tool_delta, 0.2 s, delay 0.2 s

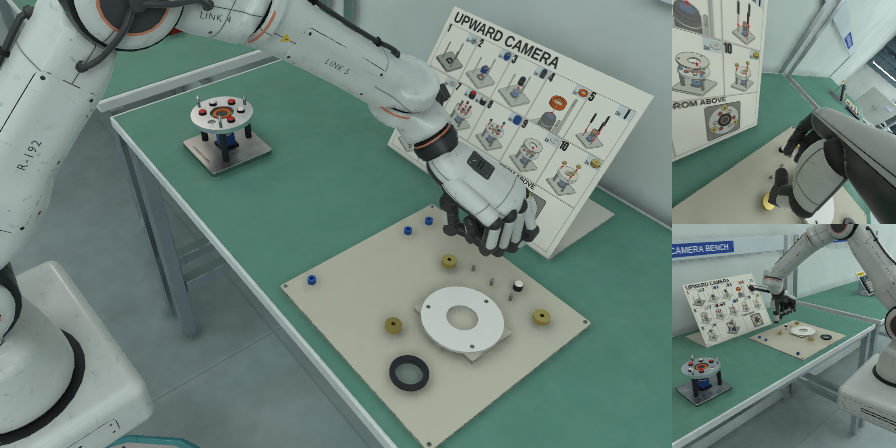R 236 665 669, 6 100 -4, 87 -8 -49, 13, tips 24 42 154, 24 91 156, 9 61 106, -14 57 93, -30 56 84. Camera 720, 0 68 73, 100 0 0

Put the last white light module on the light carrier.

R487565526498498519500t500500500i500500500m500500500r500500500l500500500
